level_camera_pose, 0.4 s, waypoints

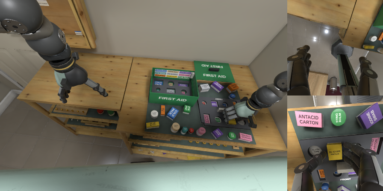R 483 647 275, -2 100 0, -99 -2 11, 47, tips 0 -33 145, 23 31 147, 0 31 147, -23 31 147. L -226 406 274, 0 100 0, 100 0 5, 126, tips 0 76 145, 23 -74 147, 0 -74 147, -23 -74 147. Base. Camera 1548, 0 83 55, 100 0 0
R621662319498600500401498511047t500500500i500500500m500500500r500500500 L443602318500600500600500505126t500500500i500500500m500500500r500500500 B500500500

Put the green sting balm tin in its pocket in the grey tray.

R620656317498600499400498503048i500501500m500501500r500501500
